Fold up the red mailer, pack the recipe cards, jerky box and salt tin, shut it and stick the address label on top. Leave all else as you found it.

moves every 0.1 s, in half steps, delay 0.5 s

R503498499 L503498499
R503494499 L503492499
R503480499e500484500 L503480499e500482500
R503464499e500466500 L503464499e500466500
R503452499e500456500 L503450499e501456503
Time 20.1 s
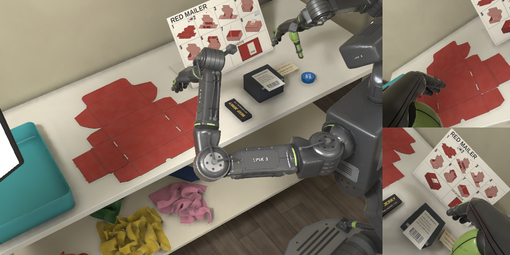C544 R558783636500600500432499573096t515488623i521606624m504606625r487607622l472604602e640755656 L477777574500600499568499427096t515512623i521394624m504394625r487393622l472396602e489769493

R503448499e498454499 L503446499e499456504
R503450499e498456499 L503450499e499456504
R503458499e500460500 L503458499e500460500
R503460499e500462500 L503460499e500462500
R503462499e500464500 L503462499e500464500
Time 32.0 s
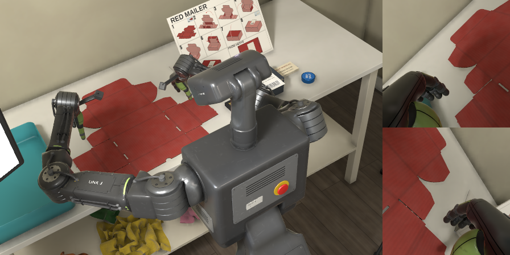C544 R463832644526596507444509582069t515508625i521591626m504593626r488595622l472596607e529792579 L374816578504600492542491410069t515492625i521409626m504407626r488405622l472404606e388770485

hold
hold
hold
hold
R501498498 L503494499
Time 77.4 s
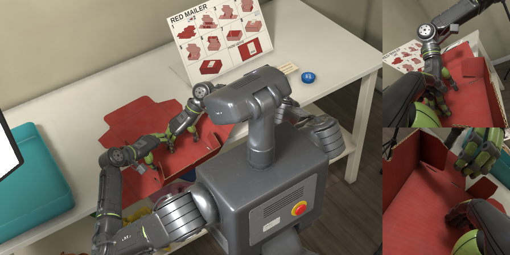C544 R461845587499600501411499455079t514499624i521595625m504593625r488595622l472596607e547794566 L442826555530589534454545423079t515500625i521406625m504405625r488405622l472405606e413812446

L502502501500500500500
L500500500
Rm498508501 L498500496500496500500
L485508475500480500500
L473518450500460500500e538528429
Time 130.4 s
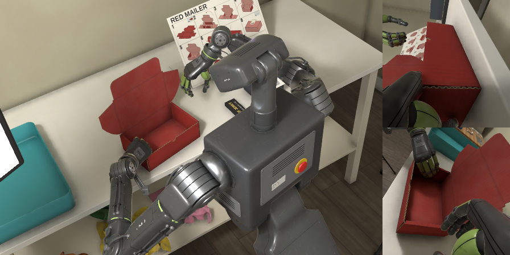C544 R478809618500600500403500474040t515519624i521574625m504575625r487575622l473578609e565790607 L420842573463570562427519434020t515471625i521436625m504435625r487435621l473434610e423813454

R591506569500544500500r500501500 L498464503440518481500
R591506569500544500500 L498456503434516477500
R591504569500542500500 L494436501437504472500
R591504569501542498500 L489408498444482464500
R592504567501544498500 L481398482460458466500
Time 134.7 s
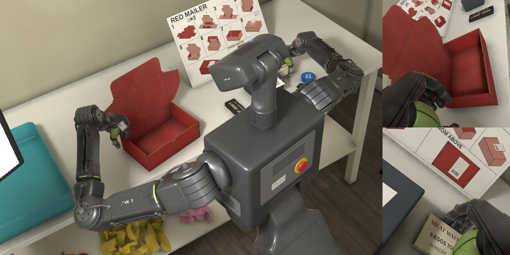C544 R564846686500600500448500585056t515511625i521582626m504582625r487581622l472579609e602788596 L413810561500600500461500408034t515478625i521429625m504429625r487428621l473426609e406789471

Rt500526495i500484498m500489498l500497500
hold
Rr501496499l500497500
hold
hold
hold
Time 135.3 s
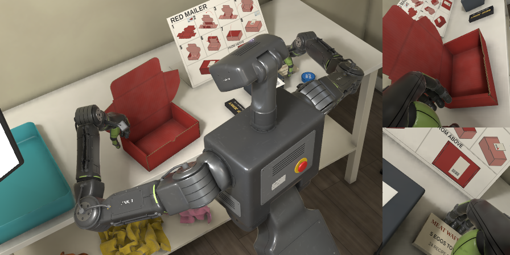C544 R564846686500600500448500585052t516514624i521581625m504581625r487580622l473578609e602788596 L413810561500600500461500408034t515478625i521429625m504429625r487428621l473426609e406789471

hold
R499494497
R499478497
R499456497
R499438497
R499430497
R501422498
R498420499t499527495m501491499
R498430499
R499448497
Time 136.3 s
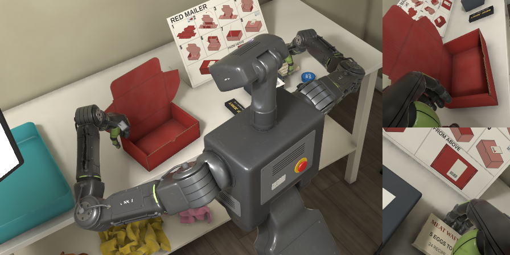C544 R564840686500600500448500585052t516513624i521581625m504580625r488580621l473576609e605785596 L413810561500600500461500408034t515478625i521429625m504429625r487428621l473426609e406789471

R501468498
hold
hold
hold
hold
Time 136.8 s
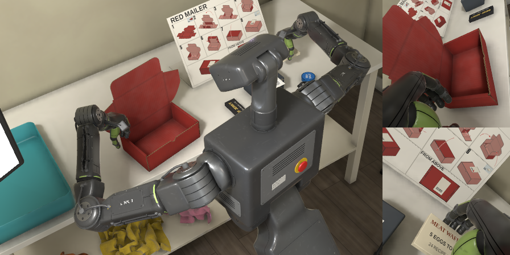C544 R564822686500600500448500585052t516513625i521581625m504581625r488580621l473576609e607778597 L413810561500600500461500408034t515478625i521429625m504429625r487428621l473426609e406789471

hold
R499496494
hold
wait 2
R471494475500486500500
R439490451500470500500
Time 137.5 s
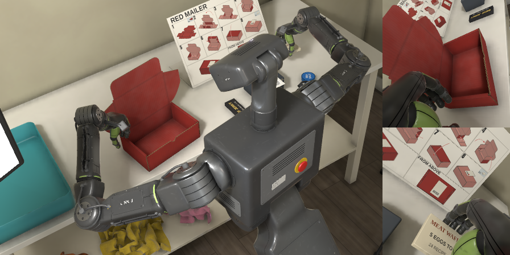C544 R564820686500600500448500585052t515513625i521581625m505580625r488580621l473576609e607778597 L413810561500600500461500408034t515478625i521429625m504429625r487428621l473426609e406789471

R422488437500462500500
R414486431500458500500
R406488429500454500500
R403488426500452500500
R401486425499452502500
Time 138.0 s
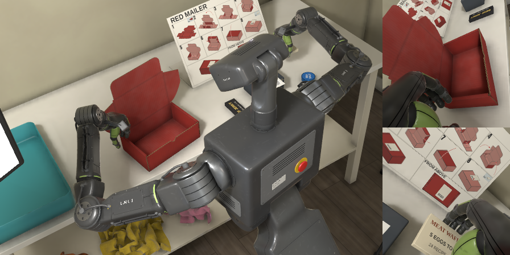C544 R558819681500600500439500579052t515513625i521581625m505580625r488580621l473576609e608778596 L413810561500600500461500408034t515478625i521429625m504429625r487428621l473426609e406789471

R404484427499454502500
R405486426499454502500
R404488425499452502500e449520521
R403486426500452500500
R403484426500452500500
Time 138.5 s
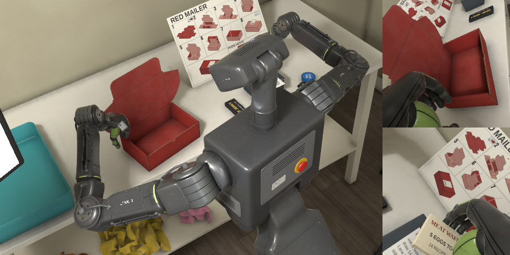C544 R533816662501600500412501547052t515513625i521580625m505580625r488580621l473576609e604781598 L413810561500600500461500408034t515478625i521429625m504429625r487428621l473426609e406789471

R404486425499454502500
R405488426499454502500
R404488427501452503500
R404488427502454501500
R405490426500456500500
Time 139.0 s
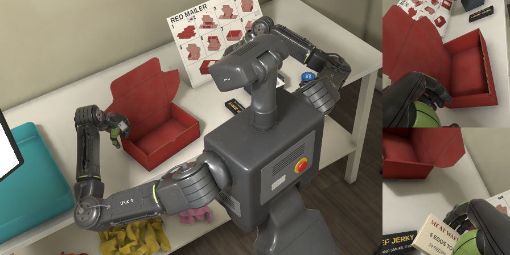C544 R507813642501600500400501504052t515513625i521580625m505580625r488580621l473576609e589787603 L413810561500600500461500408034t515478625i521429625m504429625r487428621l473426609e406789471

R404494425499458502500t501527494i499486498
R404504427499464502500
R407510427500470500500
R410518429500474500500
R414520434501478503500
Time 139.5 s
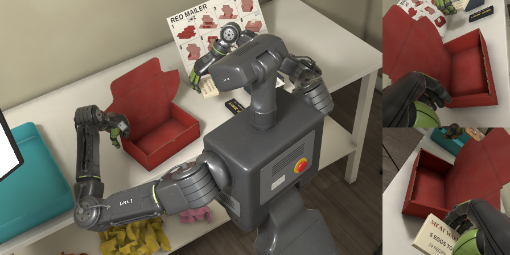C544 R481811622500600500408500461052t515513625i521580625m505580625r488580621l473576609e565790607 L413810561500600500461500408034t515478625i521429625m504429625r487428621l473426609e406789471

R432518447501484503500
R454512461502490501500
R477506480
hold
R504498501499500502500
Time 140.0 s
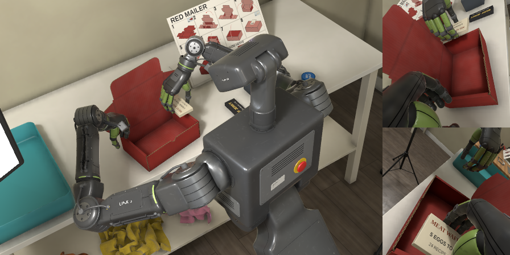C544 R455815602500600499423500436052t515513624i521581625m504581625r488580621l473576609e540791602 L413810561500600500461500408034t515478625i521429625m504429625r487428621l473426609e406789471

hold
R502502501
R497522508
R494544513
R495560511
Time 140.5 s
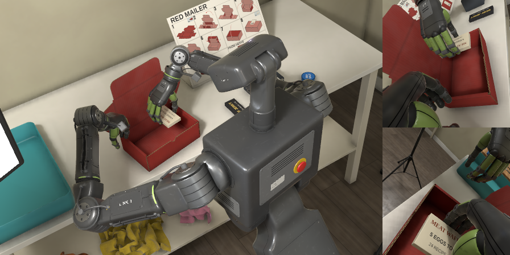C544 R449817597500600500426500433052t515513624i521581625m504581625r488580621l473576609e534791600 L413810561500600500461500408034t515478625i521429625m504429625r487428621l473426609e406789471

R495568507
R499568502
R503564499
R504550498
R504538498
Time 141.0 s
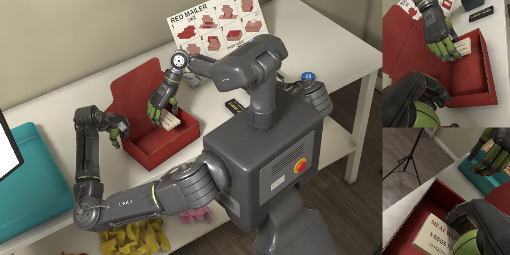C544 R447826599500600499426500433052t515513624i521581625m504581625r488580621l473576609e533794598 L412810561500600500461500408034t515478625i521429625m504429625r487428621l473426609e406789471

R501528498
R503522499t501520497i500489499m500493499r500497500
R503510499t500507500i500496500m500497500r500499500
Rt500499500i500501500m500501500r500501500l500501500
Rt500497500i500503500m500503500r500503500l500504500
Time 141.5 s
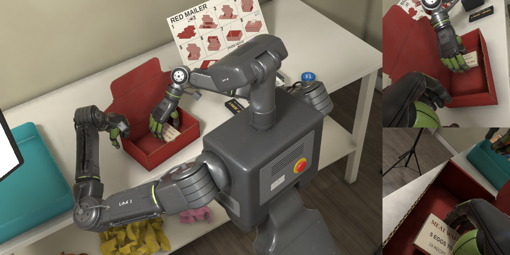C544 R447842600500600499426500433052t515513624i521581625m504581625r488580621l473576609e533800595 L413810561500600500461500408034t515478625i521429625m504429625r487428621l473426609e406789471

Rt500496500i500505500m500506500r500506500l500506500 L503498499
Rt499492500i500509500m500509500r500508500l500510500
Rt499494500i500505500m500509500r500505500l500508500
Rt500497500m500508500
Rt500501500i500499500l500502500
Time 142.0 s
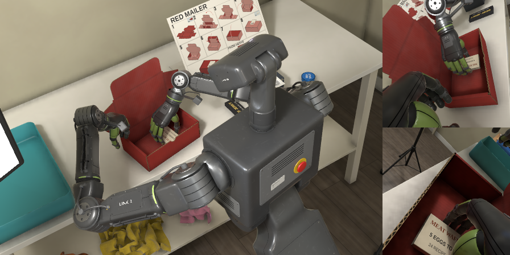C544 R447845600500600500426500433056t516511624i521582625m504582625r488582621l473578610e533801594 L413810561500600500461500408034t515478625i521429625m504429625r487428621l473426609e406789471

Rt500501500l500503499
Rm499501500
Rm499499500
hold
Rm500498500
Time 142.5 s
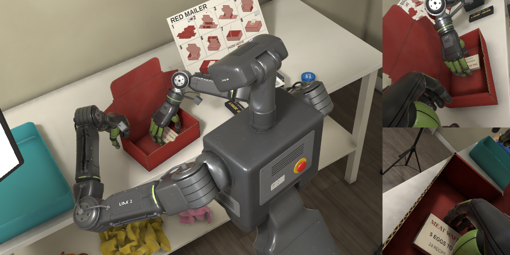C544 R447845600500600499426500433071t515505624i521589625m504593625r488588621l472589609e533801594 L413810561500600500461500408034t515478625i521429625m504429625r487428621l473426609e406789471

Rm500498500
Rm500497500
hold
Rm501497500
hold
R504498501
hold
R503498502
hold
Rm499500500
hold
R503488499m499501500
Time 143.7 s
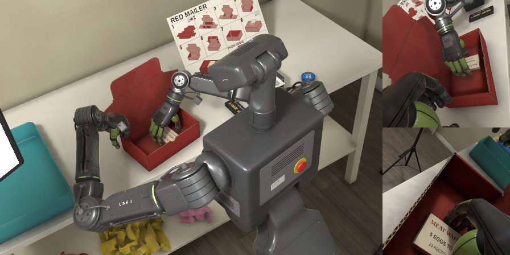C544 R447845600500600500426500433068t515505624i521589625m504589625r488588621l473589609e533801594 L413810561500600500461500408034t515478625i521429625m504429625r487428621l473426609e406789471

R503464499m500501500e503484514
R503436499m500499500
R504414498m500499500
R514404500502502501500t500498500i500502500m500502500r500503500l500503499
R533404505503502502500
R559424516505504506500
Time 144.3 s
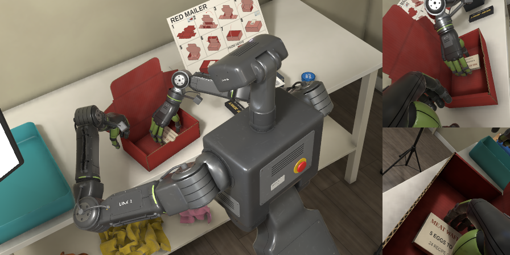C544 R447844600500600499426500433069t515505624i521589625m504589625r488588621l473589609e534799595 L413810561500600500461500408034t515478625i521429625m504429625r487428621l473426609e406789471

R591466530509508508500
R611498539512510511500
R616508543511508512500
R614508542511508512500
R613508541514508512500
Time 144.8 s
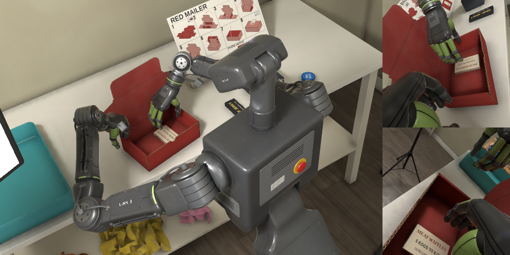C544 R452820601498600502425500434072t515503624i521590625m504591625r488591621l473592608e540793602 L412810561500600500461500408034t515478625i521429625m504429625r487428621l473426609e406789471

R611510539514508512500
R613512541512508511500
R610518541510508510500
R604528539509508508500
R590532532507506505500
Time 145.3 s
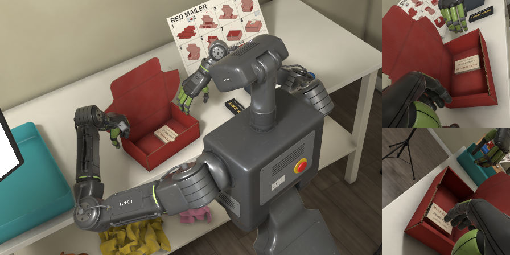C544 R480820613487598514420498440072t515503624i521590625m504591625r488591621l473592608e575796602 L413810561500600500461500408034t515478625i521429625m504429625r487428621l473426609e406789471

R568528525505502503500e555468477
R540520515
R518508505
hold
hold
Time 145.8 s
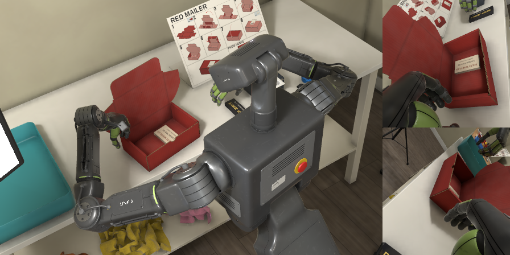C544 R509825625479595525416496446072t515503624i521590625m504591625r488591621l473592608e605789594 L413810561500600500461500408034t515478625i521429625m504429625r487428621l473426609e406790471

R499498497
R499498497500502500500
R501502498t500504500i500496500m500496500r500496500l500497501
R498524503501502498500t500506500i500497500m500498500
R493548507501504498500t500503500i500497500m500497500
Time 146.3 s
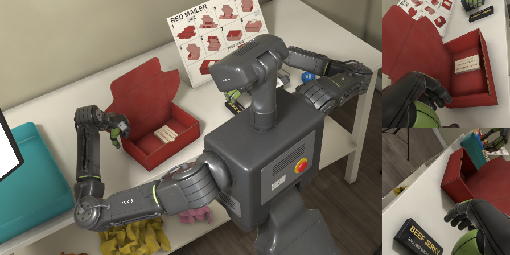C544 R516829628478594526416495446072t515503624i521590625m504591625r488591621l473592608e609786592 L413810561500600500461500408034t515478625i521429625m504429625r487428621l473426609e406789471

R490554508t500508500i500496500m500497500
R493546507t500499500i500499500m500498500
R495540507
R495536504
R497522501i500501500
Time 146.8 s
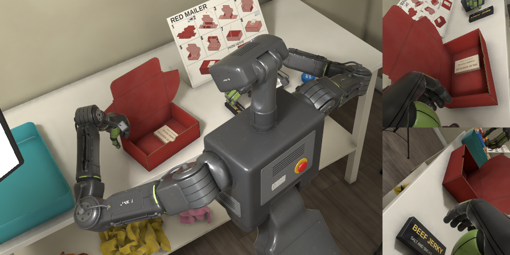C544 R516835629479594527415496448065t515508624i521587625m504588625r488588621l473590609e607789591 L413810561500600500461500408034t515478625i521429625m504429625r487428621l473426609e406789471

R500506500502502501500
hold
R501498498500500500500t500504500i500496500m500495500r500495500l500496500
Rt500512500i500488500m500488500r500488500l500488500
Ri500488500m500488500r500488500l499488500
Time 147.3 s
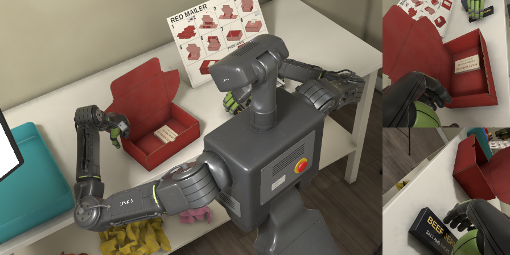C544 R514845631479594527415496448064t515507624i521586625m504586625r488587621l473590609e604795590 L413810561500600500461500408034t515478625i521429625m504429625r487428621l473426609e406789471

Rt501511500i500488500m500488500r500488500l499489500
Rt501510500i500494500m500504500r500495500l500496500
Rt501502500i500498500m500500499r500495500l500495500
Rt501512498i500494499m500496499
Rt502520495i500488497m501492498
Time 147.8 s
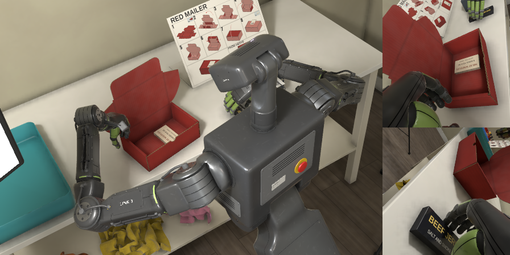C544 R514845631479594527414496449046t514515625i521577626m504576625r488577622l473578609e604795590 L413810561500600500461500408034t515478625i521429625m504429625r487428621l473426609e406789471

Rt503524494i500486497m501493499
Rt503526493i499483496m500490498r500498500l500499500
Rr500496499l500497500
hold
hold
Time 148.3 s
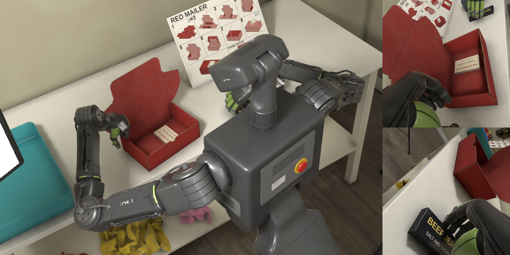C544 R514845631479594527414496449039t515519624i521574626m504574625r488570622l472571609e604795590 L413810561500600500461500408034t515478625i521429625m504429625r487428621l473426609e406789471

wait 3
R501496498
R503480495
R506462492t501526493
R508446488
R508438484
R510440485
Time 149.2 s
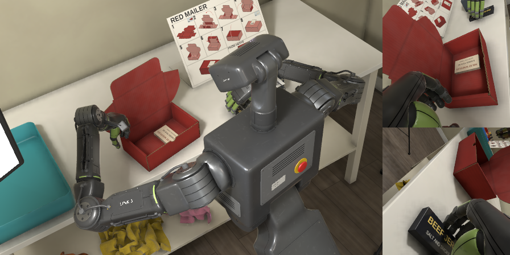C544 R514845631479594527414496449039t515519624i520573626m503573625r487569621l472568609e604795590 L413810561500600500461500408034t515478625i521429625m504429625r487428621l473426609e406789471

R508452488t499526493
R505470493
R501488496
hold
hold
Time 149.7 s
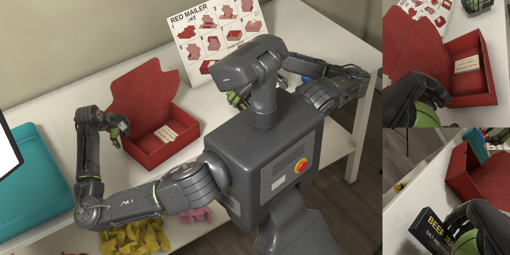C544 R516832629479594528414496449039t516519624i520573626m503573625r487568621l472568609e609788591 L413810561500600500461500408034t515478625i521429625m504429625r487428621l473426609e406789471

hold
hold
R499496497
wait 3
R468488483500498500500
R435480468500496500500
R414474459500494500500
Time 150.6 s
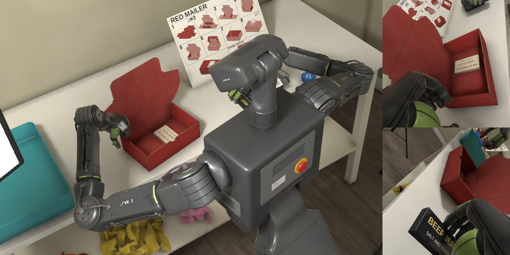C544 R517829628479594527414496449039t514519624i520573626m503573625r487569621l472568609e610786591 L413810561500600500461500408034t515478625i521429625m504429625r487428621l473426609e406789471

R408472454500494500500
R405470452502492501500
R405470452502492501500
R403470454500494500500
R405470455500494500500
R403470454499492502500
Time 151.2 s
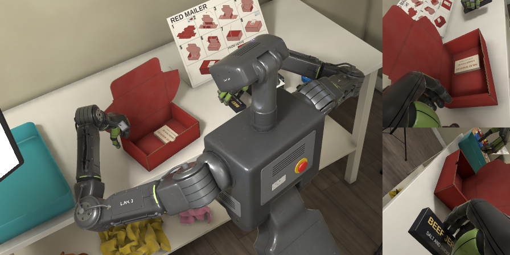C544 R503825621479594526416496446039t514519624i520573626m503573625r487569621l472568609e597793596 L413810561500600500461500408034t515478625i521429625m504429625r487428621l473426609e406789471

R406472453501492503500
R406474453502494501500
R406476453500494500500
R405484452500494500500
R405494452501494503500
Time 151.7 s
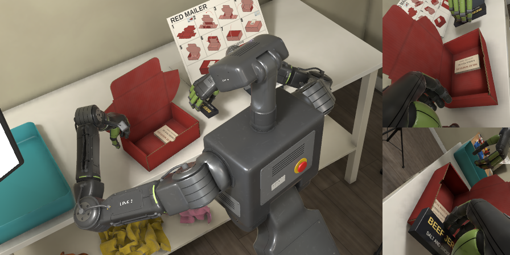C544 R476818608477594525420496441039t514519624i520573626m503573625r487569621l472568609e571799601 L413810561500600500461500408034t515478625i521429625m504429625r487428621l473426609e406789471

R409508455501496503500
R419518462502496501500
R438520470
R457516478501498503500
R481510489
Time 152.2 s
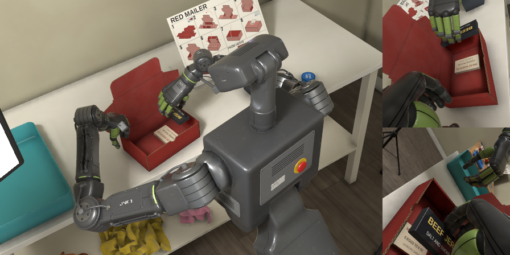C544 R450813595476594524423497436039t514519624i520573626m503573625r487569621l472568609e544798600 L413810561500600500461500408034t515478625i521429625m504429625r487428621l473426609e406789471

R497502498
hold
hold
hold
hold
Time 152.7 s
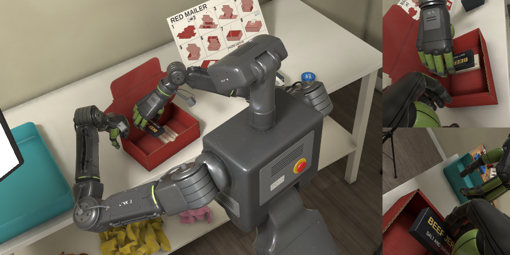C544 R432817586475594523425496433039t514519624i520573626m503573625r487569621l472568609e530798595 L412810561500600500461500408034t515478625i521429625m504429625r487428621l473426609e406789471

hold
R504496501
hold
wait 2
R502522504
R503548507
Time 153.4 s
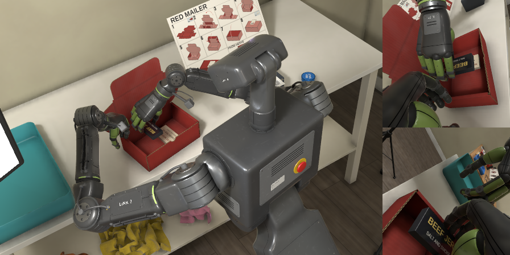C544 R432818587474594523425496434039t514519624i520573626m503573625r487569621l472568609e531798595 L413810561500600500461500408034t515478625i521429625m504429625r487428621l473426609e406789471

R503562507
R505566503
R504564501
R503560499
R501546498
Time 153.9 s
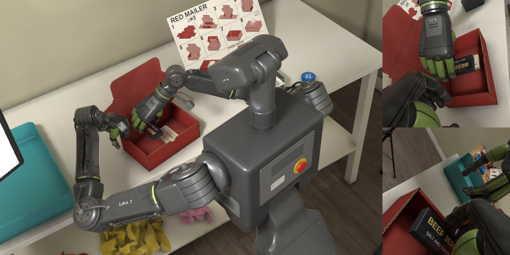C544 R432823587474594523425496434039t514519624i520573626m503573625r487569621l472568609e532800594 L413810561500600500461500408034t515478625i521429625m504429625r487428621l473426609e406789471

R503534499
R503526499
R503520499t500520496i500488498m501493498r500498500
R504510498t500507499i500496499m500498499r500499500
Rt500499500i500501500m500501500r500501500l500501500
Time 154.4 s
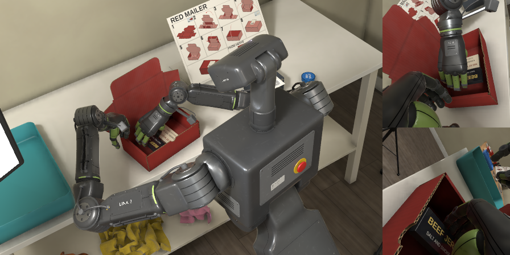C544 R432840588474594523425496434039t514519624i520573626m503573625r487569621l472568609e534806590 L413810561500600500461500408034t515478625i521429625m504429625r487428621l473426609e406789471

R503498499t500497500i500503500m500503500r500504500l500504500
Rt500496500i500505500m500505500r500506500l500506500
Rt501493500i500509500m500509500r500512500l500515500
Rt501495500i500506500m500506500
Rt501498500m500502500
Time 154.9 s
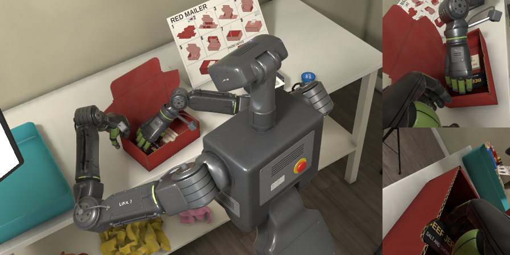C544 R432845588474594523425496433041t514517624i521574626m503574625r487569622l472568609e535808589 L413810561500600500461500408034t515478625i521429625m504429625r487428621l473426609e406789471

hold
Rt500501500
hold
hold
hold
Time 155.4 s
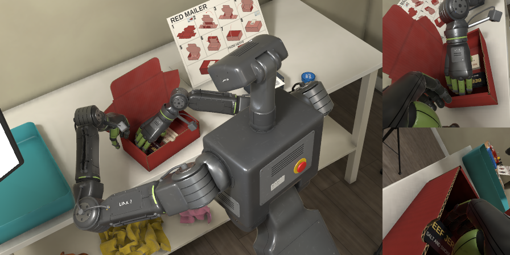C544 R432845588474594523425496434056t515511624i521582626m503582625r487582622l472584609e535808589 L413810561500600500461500408034t515478625i521429625m504429625r487428621l473426609e406789471

hold
R503472499t501501500
R503446499
R503422499
R506408499498502499500t500494500i500506500m501506500r500507500l500505500
R521404505498506499500t500486500i500513500m501514500r500514500l500510498
R542412517497512501500
R572446532494524501500m500507500l500506498
R594480547491532499500
